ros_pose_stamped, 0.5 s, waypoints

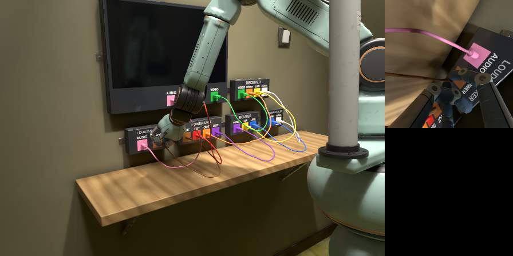R 519 303 891, 70 0 -71, 71 -1 70, 20, tips 0 28 102, 13 2 140, -12 2 140. Base. Camera -368 763 1171, 81 -54 -22, -56 -83 -1
pose: {position: {x: 0.5188, y: 0.3027, z: 0.8910}, orientation: {x: 0.656, y: 0.652, z: 0.270, w: 0.267}}
gripper: {position: 0.0201}
thumb: {thumb_x: 0.0000, thumb_y: 0.0283, thumb_z: 0.1019}
index: {index_x: 0.0134, index_y: 0.0017, index_z: 0.1402}
middle: {middle_x: -0.0122, middle_y: 0.0019, middle_z: 0.1404}
base: {forward: 0.0000, left: 0.0000, turn_left: 0.000}

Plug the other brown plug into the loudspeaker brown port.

pose: {position: {x: 0.5191, y: 0.3027, z: 0.8914}, orientation: {x: 0.656, y: 0.652, z: 0.270, w: 0.268}}
gripper: {position: 0.0335}
thumb: {thumb_x: 0.0000, thumb_y: 0.0286, thumb_z: 0.1020}
index: {index_x: 0.0197, index_y: 0.0108, index_z: 0.1458}
middle: {middle_x: -0.0209, middle_y: 0.0106, middle_z: 0.1462}
base: {forward: -0.0001, left: 0.0000, turn_left: 0.000}
